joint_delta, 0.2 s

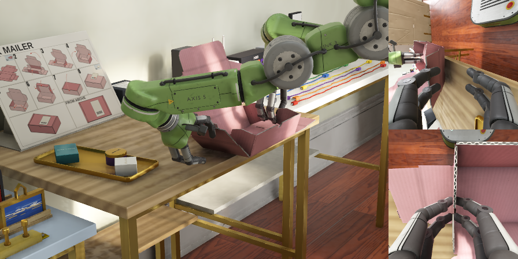R joints -12 -14 65 47 38 -115 -42, 509 -106 821, 7 0 -100, -5 100 0, 0, tips 19 -5 146, 18 8 146, -18 6 146, -18 -7 147. L joints 34 1 57 24 98 -139 -64, 473 258 843, 4 -79 -62, -3 62 -79, 50, tips 18 33 147, 18 -33 147, -18 -33 147, -18 34 147. Torso joints 721. Base. Camera -415 1338 1316, 61 -73 -29, -77 -64 -3

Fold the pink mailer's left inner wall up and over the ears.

R491504495496496507505500t500513493i500480490m500480489r500521489 L500499502500500500500501i500499500m500500500r500500500
